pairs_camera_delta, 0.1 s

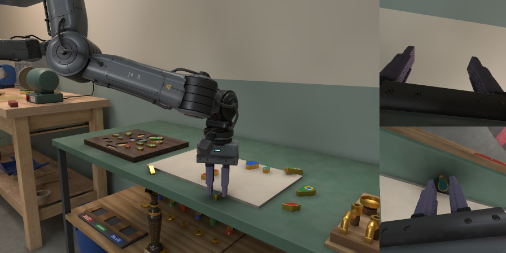R 67 154 709, 0 98 21, -97 -5 22, 24. L -419 -310 1326, 69 2 73, -71 -20 68, 94. Base. Camera 323, 1 -98 -21

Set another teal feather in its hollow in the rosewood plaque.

R: position x=+0 y=+0 z=+0 grip=-24 | base forward=+0 left=+0 turn_left=+0.0
